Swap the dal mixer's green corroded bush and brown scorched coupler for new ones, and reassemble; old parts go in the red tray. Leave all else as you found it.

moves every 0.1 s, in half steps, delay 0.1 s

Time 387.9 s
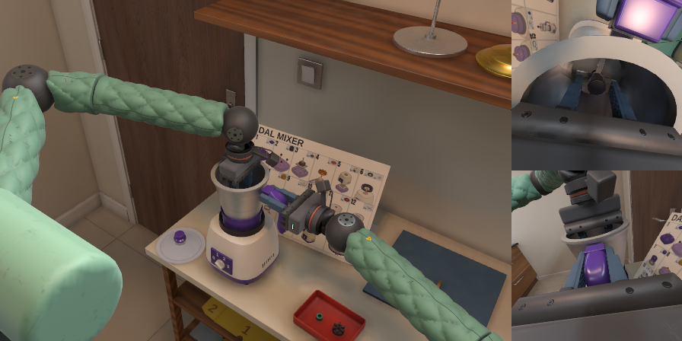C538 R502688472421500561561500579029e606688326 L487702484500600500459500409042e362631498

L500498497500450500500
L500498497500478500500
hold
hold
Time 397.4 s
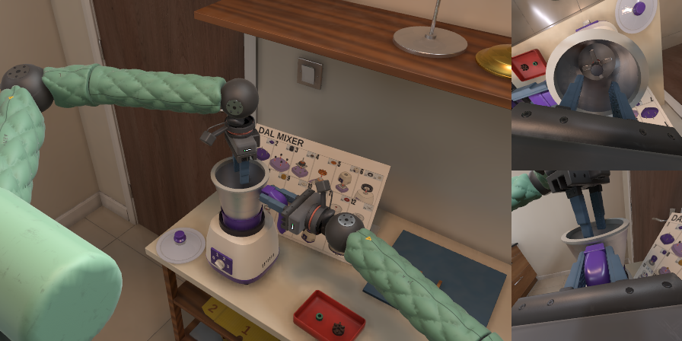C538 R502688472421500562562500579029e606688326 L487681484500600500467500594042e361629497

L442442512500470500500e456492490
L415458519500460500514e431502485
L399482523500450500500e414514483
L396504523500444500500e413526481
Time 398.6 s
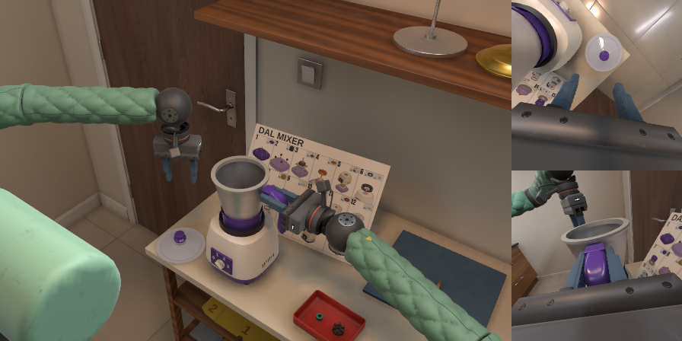C538 R503688472421500561561500579029e606688326 L447701494500600500400500500056e320645487

L484604502502438499500e501532504
L486606500502440499500e506526505
L486600500500446500500
L487594499500456500500
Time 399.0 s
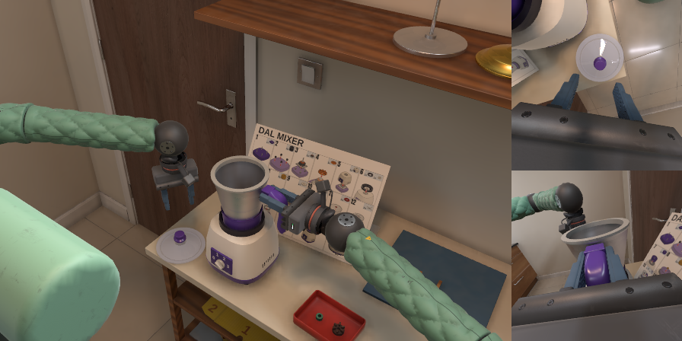C538 R502688472421500561561500579029e606689326 L444724495500600500410500456056e318652487

L491576501500468500500
L493554500502480499500
L496530498502490499500
L498516497500494500500
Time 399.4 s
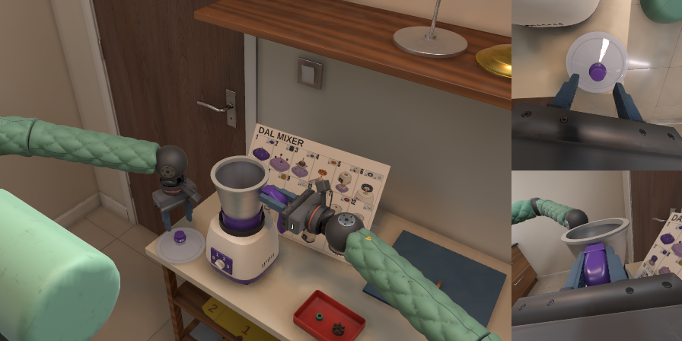C538 R502688472421500561561500579029e606688326 L441740496500600500421500438056e318656487

hold
hold
hold
hold
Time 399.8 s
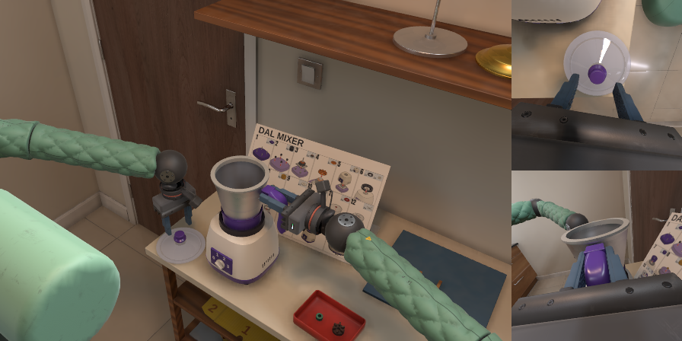C538 R502688472421500561561500579029e606689326 L442741496500600500422500437056e318657487

L499506496
L499516496
L499520496e519502509
L499520496e519502509
L500516497e519506509
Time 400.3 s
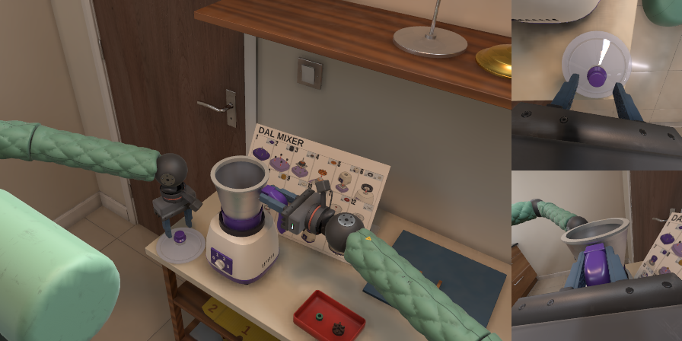C538 R502688472421500561561500579029e606689326 L441745495500600500422500437056e319657488

L499514498e516504508
L499512498
L499508496
L500502497
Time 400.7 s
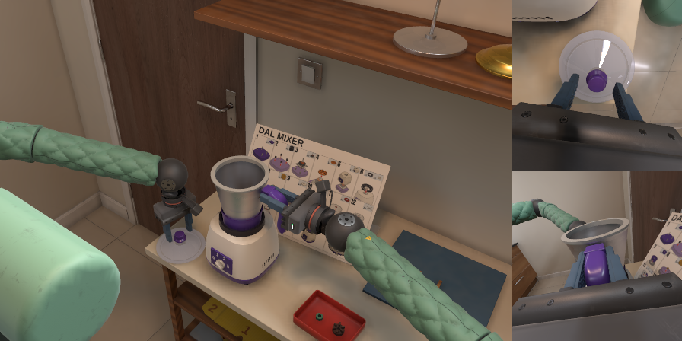C538 R502688472421500561561500579029e606688326 L441749496500600500422500437056e320658488

hold
L500496497501500502460
L500496497501500502460
L500496497500500500460
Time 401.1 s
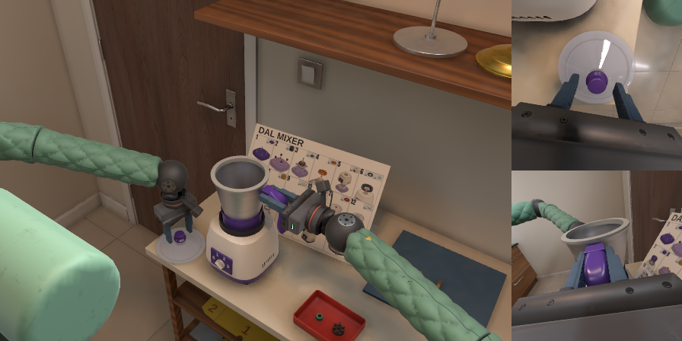C538 R502688472421500561561500579029e606688326 L441749496500600500422500437030e320658488

L500496497500500500470
hold
hold
L500502497
L500508497
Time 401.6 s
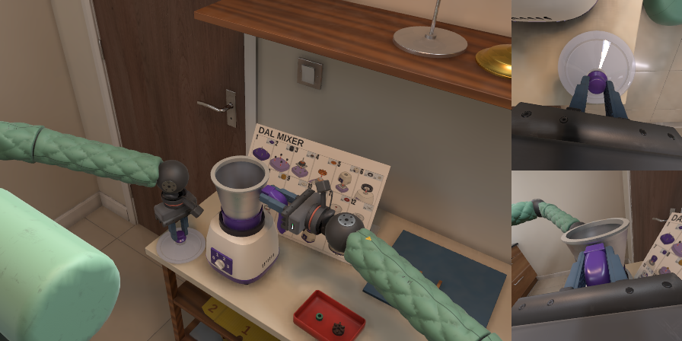C538 R502688472421500562562500579029e606688326 L441749496499600500422500437025e320658488

L498516497
L498522497
L498526497
L499528498
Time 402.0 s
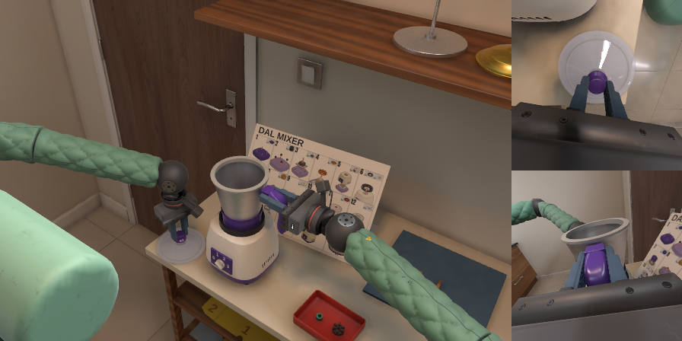C538 R502688472421500561561500579029e605688327 L441749496500600501422500437025e320658488

hold
hold
L498520497
L498508497
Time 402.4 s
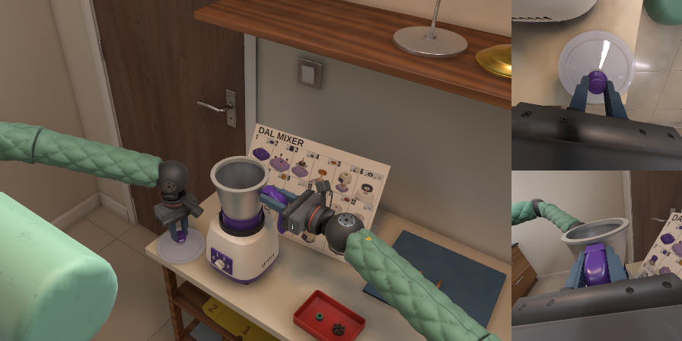C538 R502688472421500561561500579029e605689327 L441749496500600500422500437025e321658488

L498490497
L499470496
L499456496
L501458494
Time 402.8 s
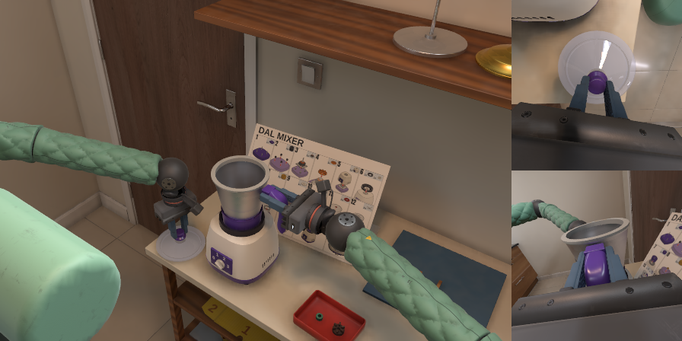C538 R503688472421500561561500579029e606689326 L441745496500600500422500437025e319658488

L501470494
L499484496
hold
hold
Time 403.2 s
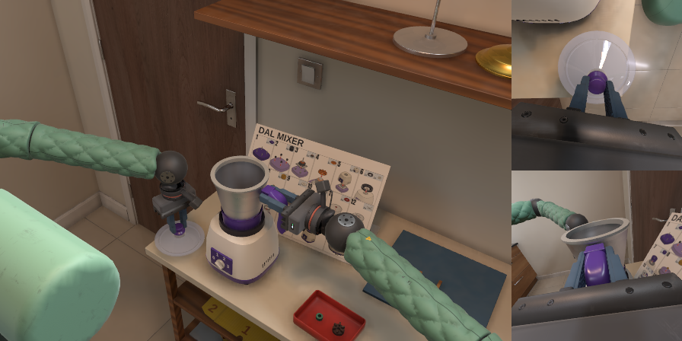C538 R502688472421500561561500579029e606688326 L441741495500600500422500437025e318657487

hold
hold
L500482497e511490505
L500466497e505486504
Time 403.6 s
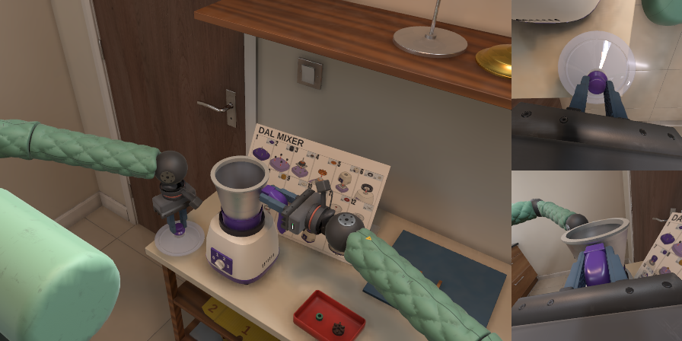C538 R502688472421500561561500579029e606688326 L441741495500600500422500437025e318656487

L500438497e503482500
L500414497e502474499
L499398496e499480498
L502384496e504470499
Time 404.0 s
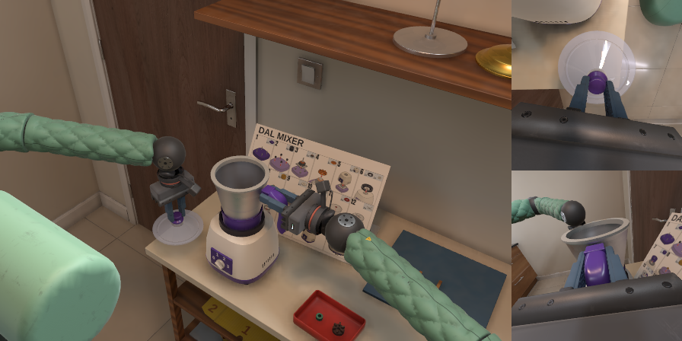C538 R502688472421500562562500579029e606689326 L441724495500600500422500437025e316652486

L504386495e508466501
L505386497e512472504
L507384495e515466504
L509382496e521460505
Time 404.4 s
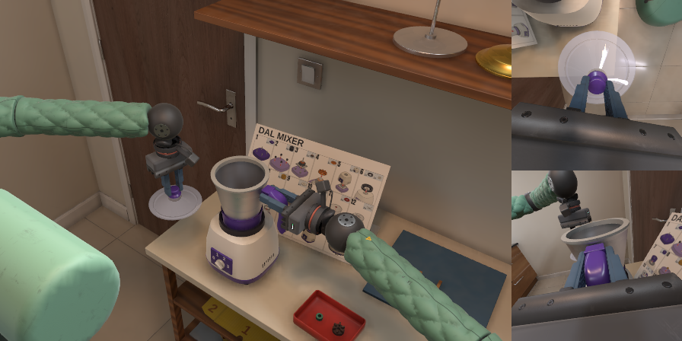C538 R502688472421500561561500579029e606688326 L442700495500600500422500437025e316645485

L514386492
L523388491
L533392488
L546400485e560450519
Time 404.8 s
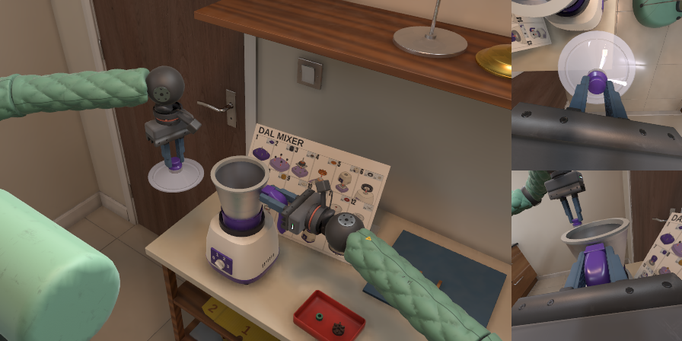C538 R502688472421500561561500579029e606688326 L447677494500600500422500437025e322637486

L567412480e577442521
L583428475e593444524
L598450472e605450526
L604472470e608458524
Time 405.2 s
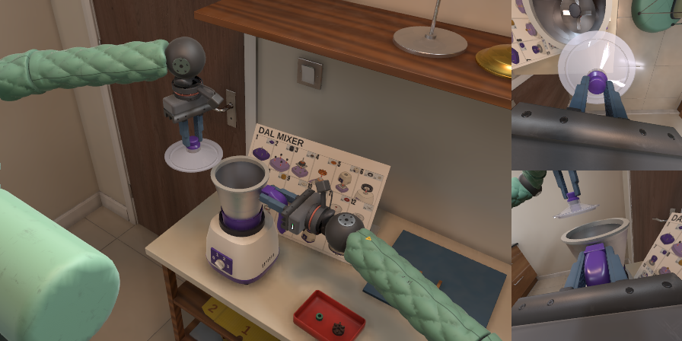C538 R502688472421500561561500579029e606689326 L463662490499600500422499437025e338624490

L606492469e612470523
L598506472e606482521
L574518477e582492515
L547526484
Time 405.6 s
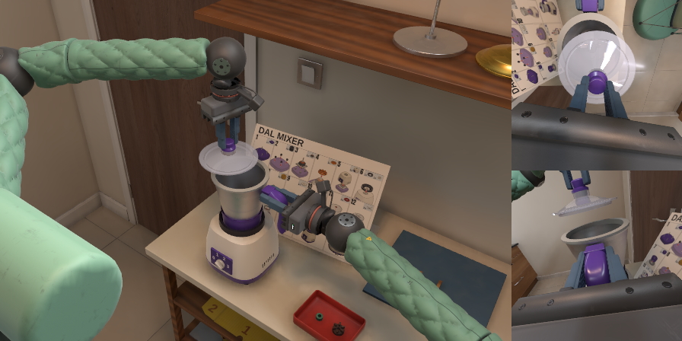C538 R503688472421500561561500579029e605688327 L484663485499600500422499437025e358619493

L520522491
L507512495
hold
hold
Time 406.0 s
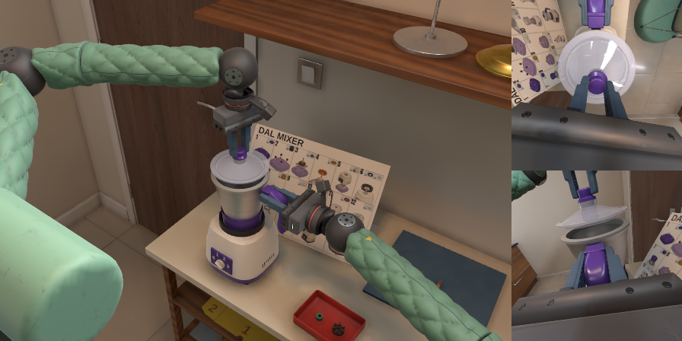C538 R502688472421500562562500579029e606688326 L487667484500600500422500437025e361620494

hold
L500504497
L499510498
L499512498
L500510497
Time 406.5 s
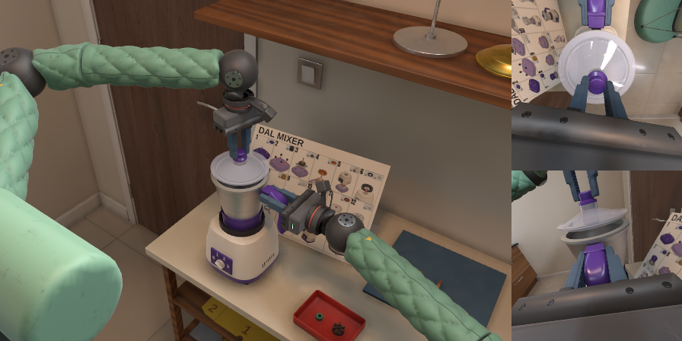C538 R503688472421500561561500579029e606688326 L487669484499600500422500437025e361621494

L499510496
L499510496
L500506497
L500504497
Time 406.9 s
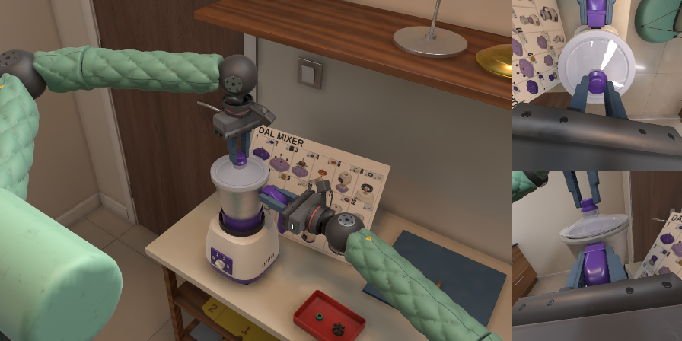C538 R502688472421500561561500579029e606688326 L487672484499600500422500437025e361622495

hold
hold
hold
R500498497502500499500 L499502496
R500500497500500497500 L499508496
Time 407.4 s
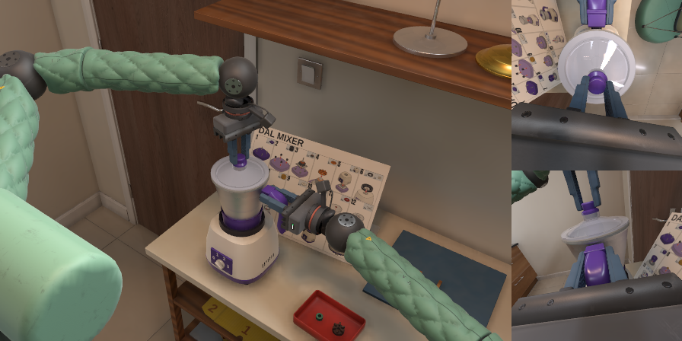C538 R502688472421500561561500579029e606688326 L487672484500600500422500437025e361622495

L500514497500500500500
L500520497
L500526497
L499532498e511510505
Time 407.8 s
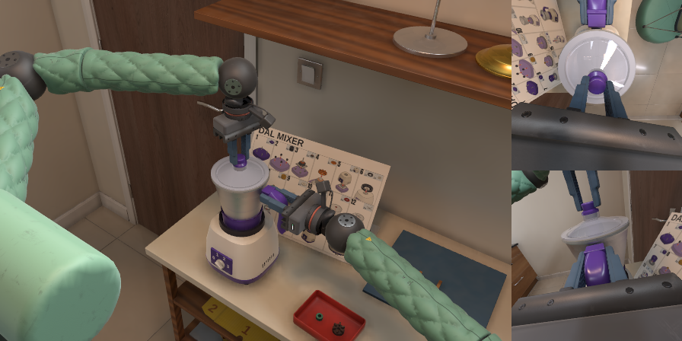C538 R503688472421500562562500579029e605689327 L487672484500600501422501437025e361623495

L499536498e511512505
L499536498
L499536498
hold
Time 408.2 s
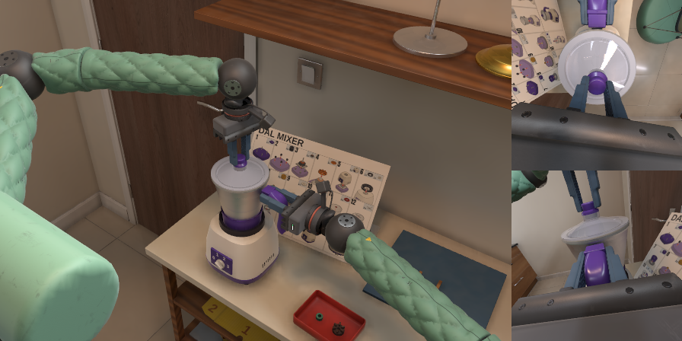C538 R503688472421500562562500579029e605689327 L487673484500600501423501437025e361622495

hold
L499528498
L499520498
L499512498
L499502498
L498498497
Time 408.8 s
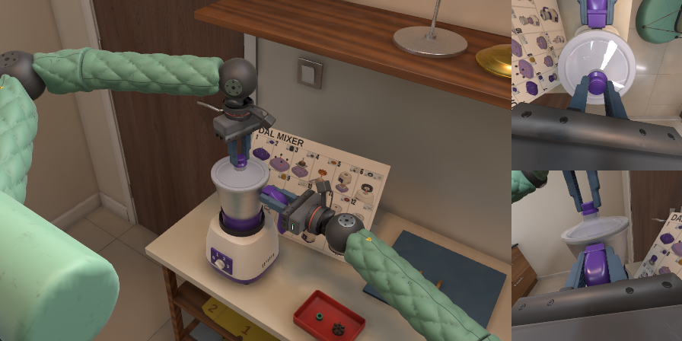C538 R503688472421500562562500579029e605689327 L487673484500600500423500437025e361622495

L498494497
L498492497
hold
hold
